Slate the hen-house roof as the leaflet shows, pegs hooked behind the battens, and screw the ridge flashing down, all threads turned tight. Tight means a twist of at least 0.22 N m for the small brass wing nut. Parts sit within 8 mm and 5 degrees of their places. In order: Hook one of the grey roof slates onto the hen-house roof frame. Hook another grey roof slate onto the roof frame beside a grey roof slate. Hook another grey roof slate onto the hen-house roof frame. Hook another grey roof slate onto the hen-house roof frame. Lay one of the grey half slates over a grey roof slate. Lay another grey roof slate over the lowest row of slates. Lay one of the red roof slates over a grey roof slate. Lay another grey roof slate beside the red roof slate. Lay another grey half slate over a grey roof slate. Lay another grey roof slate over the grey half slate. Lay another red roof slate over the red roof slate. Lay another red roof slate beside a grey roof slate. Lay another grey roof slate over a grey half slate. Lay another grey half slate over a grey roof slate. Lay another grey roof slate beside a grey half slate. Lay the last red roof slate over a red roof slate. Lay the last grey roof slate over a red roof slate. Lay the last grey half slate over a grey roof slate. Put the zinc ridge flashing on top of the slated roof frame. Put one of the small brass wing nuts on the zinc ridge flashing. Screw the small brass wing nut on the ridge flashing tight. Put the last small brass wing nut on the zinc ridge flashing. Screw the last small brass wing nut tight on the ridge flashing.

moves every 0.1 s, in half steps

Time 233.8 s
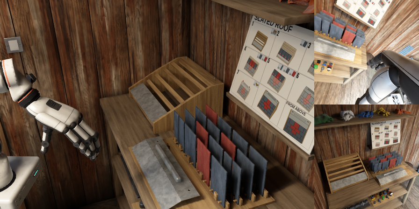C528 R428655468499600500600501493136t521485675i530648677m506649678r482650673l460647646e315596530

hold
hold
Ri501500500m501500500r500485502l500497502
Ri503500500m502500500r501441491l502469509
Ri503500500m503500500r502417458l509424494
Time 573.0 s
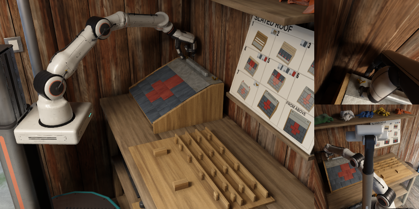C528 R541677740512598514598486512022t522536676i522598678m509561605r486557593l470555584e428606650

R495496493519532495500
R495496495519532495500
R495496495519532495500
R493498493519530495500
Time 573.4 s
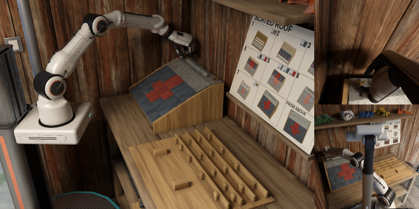C528 R541677740521595525597482486023t522536676i522598678m509562605r486557594l470555584e425602650

R491498493519530495500
R493498493520532497500
R495500495520532497500
R493502495520532497500
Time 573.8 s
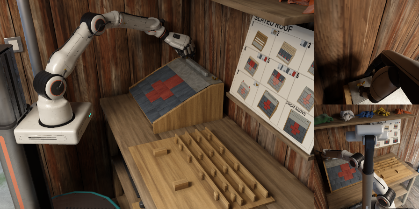C528 R541677739531589533591484461023t522536676i522598678m509562605r486557594l470555584e422601651

R491502495519530495500
R493502497519530495500
R493502497520532497500
R503502504516528497500
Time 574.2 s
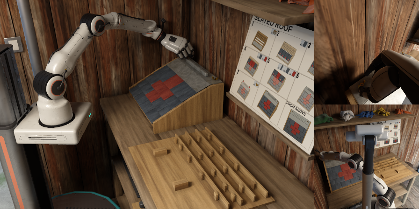C528 R540678739542582538578489439023t522536676i522598678m509562605r486557594l470555584e421603654

R531500519508514497500
R554498520502504500500
R552494482
R532484446
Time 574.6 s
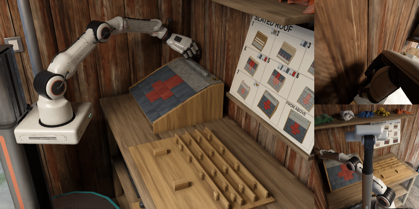C528 R550678739543582538575490435026t522533677i522598678m509562605r486557594l470555584e426613658

R493468434t500503500
R467464445t499504500
R471478470
Rt499500500
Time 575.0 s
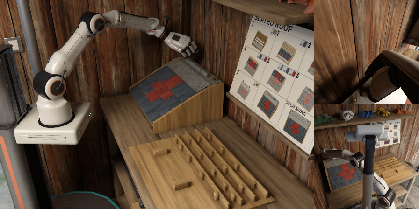C528 R546672730544581538576490435022t522537677i522598678m509562605r486557594l470555584e422600650

hold
R498496498
hold
hold
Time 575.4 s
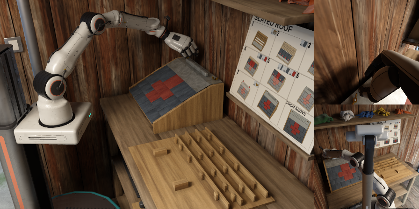C528 R546672731544582538576490435022t521536677i522598678m509562605r486557594l470555584e422601650

R496496499
R496494499
hold
R498496498
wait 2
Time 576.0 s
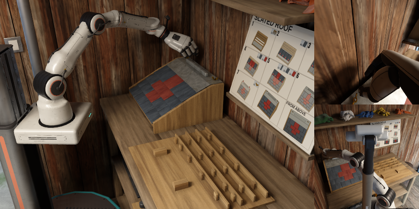C528 R546672731544582538576490435022t521536677i522598678m509562605r486557594l470555584e422601651

R479512505
R452530518
R455530538
R485512555
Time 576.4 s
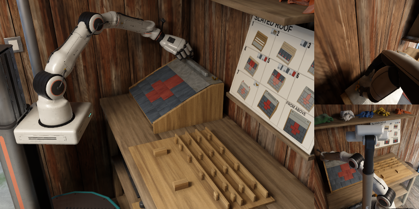C528 R539677737544581538576489435022t521536677i522598678m509562605r486557594l470555584e420601653

R522502549
R551500526
R557496491
R544490457t502501500
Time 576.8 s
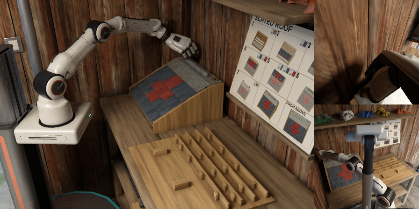C528 R549677741543582537576490435026t521533677i522598678m509562605r486557594l470555584e426613658

R510474438t502502500
R474462437t501504500
R448482466
R438520506t499501500
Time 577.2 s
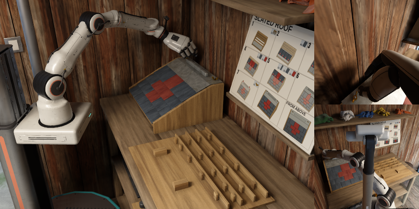C528 R543674732544581539576490436022t523536677i522598678m509562605r486557594l470555584e422600651

R456534540
R485518557t499499500
R520500549
R547498527t500499500
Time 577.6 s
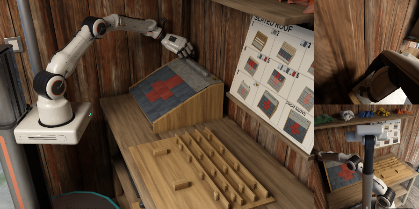C528 R543677742544582537575489435024t520535677i522598678m509562605r486557594l470555584e422607657

R555494491
R546490456
R513476439t501503499
R474464439t500504499
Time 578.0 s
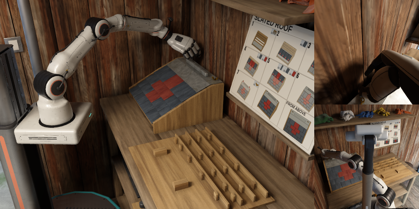C528 R549675734544582538576490435023t523535677i522598678m509562605r486557594l470555584e426608655

R446482466t499503499
R438518504t499500500
R453534538
R485518557
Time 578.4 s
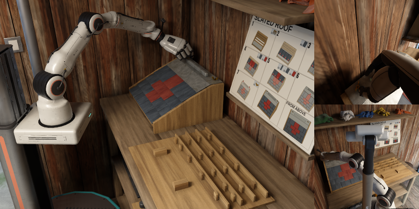C528 R539677737544581538576489435022t521536676i522598678m509562605r486557594l470555584e420601653

R520502549
R549498527
R555494491
R544490457t502501500
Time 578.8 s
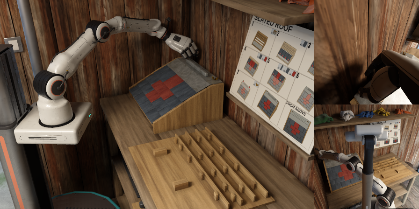C528 R549677741543582537576490435026t521533677i522598678m509562605r486557594l470555584e426612658

R513476439t502503500
R476464439
R446484466t499503500
R436518504t499501500
